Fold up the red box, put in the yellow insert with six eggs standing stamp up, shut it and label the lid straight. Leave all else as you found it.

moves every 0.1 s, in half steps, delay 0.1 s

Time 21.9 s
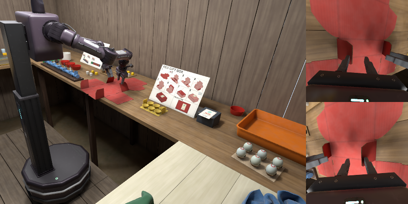C527 R437659656482593533567536435045e430582563 L410658685532592480561463430045e317576690

R503494380481502492500 L379494511510498519500
R503514376479500494500 L376514515508498518500
R513520380481500492500e511474437 L381522522508500518500
R530532386481502492500e511470449 L389532540508500520500
R548540396481502492500e503484466 L398542556508498518500
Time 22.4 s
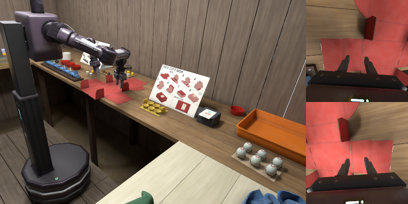C527 R440659623490598517569519430045e435577542 L378659690516598489566481427045e296571697

R557548404485500495500e498496471 L407550564507498514500
R553552411489500496500e496500473 L416552560506500511500
R535554440 L443552539
R516550471 L474548519
R504538491 L491538506
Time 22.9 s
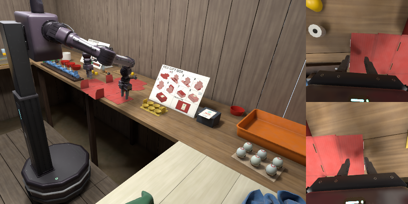C527 R453673602494600507569509428045e434576533 L357673704506600493568491427045e286572698

R498524498 L498524500
R498514500 L498514498
R498508500 L496508497
L498502498
hold
